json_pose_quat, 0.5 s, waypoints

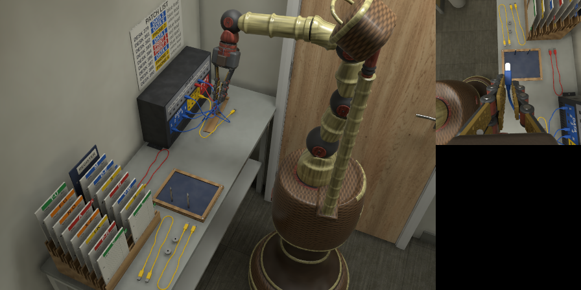R 443 38 1282, 9 37 -92, 98 -21 1, 10. Camera 165 1292 2308, 16 -69 -71, -98 -22 0
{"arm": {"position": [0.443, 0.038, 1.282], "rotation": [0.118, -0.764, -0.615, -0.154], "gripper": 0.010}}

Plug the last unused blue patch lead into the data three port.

{"arm": {"position": [0.443, 0.040, 1.288], "rotation": [0.120, -0.763, -0.615, -0.157], "gripper": 0.000}}
